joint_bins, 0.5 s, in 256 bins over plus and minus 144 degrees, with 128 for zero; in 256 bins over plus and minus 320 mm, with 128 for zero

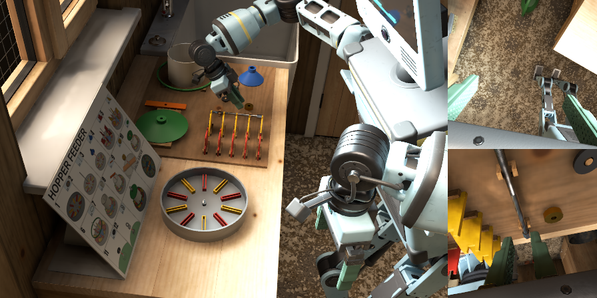R joints 121 68 -125 88 115 -96 -151, 351 -460 72, -57 16 -81, -26 -97 -1, 22. L joints 17 127 25 110 131 -94 31, 359 376 397, 0 0 -100, 0 -100 0, 110. Torso joints 457. Base. Camera 633 862 1082, -13 -73 -67, -99 15 4

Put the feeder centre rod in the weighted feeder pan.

122 128 132 127 126 130 128 52 128 128 128 128 128 128 128 255 128 128 128 128
